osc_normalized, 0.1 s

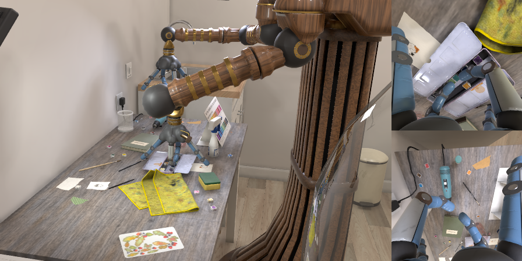R 561 -661 214, 0 0 -100, -55 84 0, 21, tips 0 -20 163, 144 0 160, 0 20 163, -146 0 157. L 479 -121 16, -1 -1 -100, 15 99 -2, 20, tips 0 20 163, 141 0 162, 0 -20 163, -141 0 162. Base. Camera 342 1567 749, 3 -95 -33, -100 -4 3

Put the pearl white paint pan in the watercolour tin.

[0.000, 0.000, 0.000, 0.000, 0.000, 0.000, 0.79, 0.000, 0.000, 0.000, 0.000, 0.000, 0.000, 0.000, 0.000, 0.000, 0.000, 0.000, 0.000, 0.009, 0.005, 0.042, 0.000, 0.000, 0.000, 0.79, 0.000, 0.000, 0.000, -0.020, 0.000, 0.012, 0.000, 0.000, 0.000, 0.006, 0.000, 0.005, 0.000, 0.000, 0.000]
